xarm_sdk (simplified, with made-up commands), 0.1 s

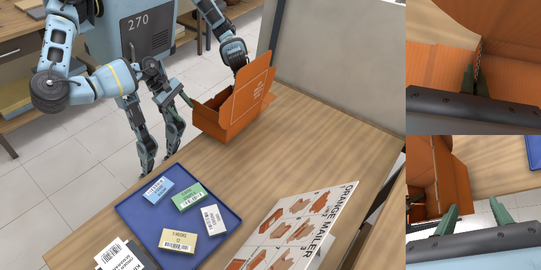R 394 -110 908, 57 28 -77, 7 -95 -30, 61. L 492 199 809, 51 -1 -86, 1 -100 2, 3. Base. Camera 965 -614 1582, -47 50 -73, 72 69 0
right.set_servo_cartesian([393.8, -109.8, 908.4, -158.9, -34.1, -8.1])
right.set_gripper_position(474)
left.set_servo_cartesian([492.2, 199.2, 809.0, 178.5, -30.8, 1.6])
left.set_gripper_position(25)
base.move(0.0, 0.0, 0.0)

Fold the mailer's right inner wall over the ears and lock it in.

right.set_servo_cartesian([411.3, -86.1, 911.5, -151.8, -28.1, -9.2])
right.set_gripper_position(477)
left.set_servo_cartesian([489.9, 198.8, 801.4, 179.7, -31.5, -0.7])
left.set_gripper_position(0)
